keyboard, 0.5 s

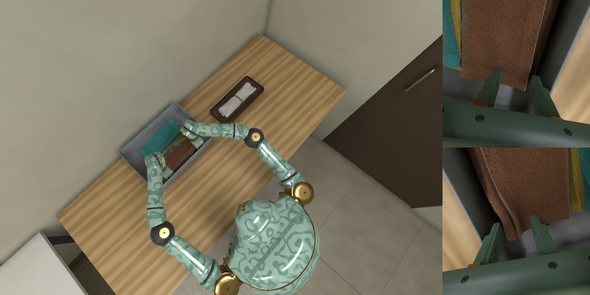R -170 1113 412, -5 100 3, -69 -5 72, 42. L -312 1111 260, -3 100 4, 73 5 -68, 42. Base. Camera 1180, -2 94 33, 100 2 0

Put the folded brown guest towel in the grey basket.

R> r34 L> d1 r36
